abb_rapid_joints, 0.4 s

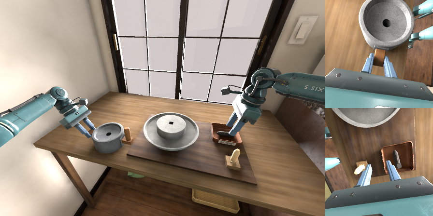R joints 107 42 -107 84 -69 78 -46, 532 -208 118, 3 19 -98, 99 -10 1, 42. L joints 67 55 -59 56 104 -97 83, 516 397 36, -6 -52 -85, -99 13 0, 28. Torso joints 259. Base. Head 7 32. Camera 118 11 449, 84 11 -53, 13 -99 0
T_ROB_R: MoveAbsJ [107.3,42.4,-107.5,84.5,-69.2,77.6,-45.5], vmax, fine, tool0;
T_ROB_R: g_MoveTo 42.4;
T_ROB_L: MoveAbsJ [66.9,54.9,-59.0,56.5,103.8,-96.9,82.8], vmax, fine, tool0;
T_ROB_L: g_MoveTo 27.9;
Set_torso [258.7];
Set_base [0.0,0.0,0.0];
Set_head [7.3,31.9];

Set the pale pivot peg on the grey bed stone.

T_ROB_R: MoveAbsJ [104.0,56.7,-102.3,97.2,-62.5,69.5,-48.2], vmax, fine, tool0;
T_ROB_L: MoveAbsJ [66.6,55.2,-58.9,57.1,103.8,-96.6,82.8], vmax, fine, tool0;
T_ROB_L: g_MoveTo 0.0;
Set_base [-0.1,0.0,0.0];
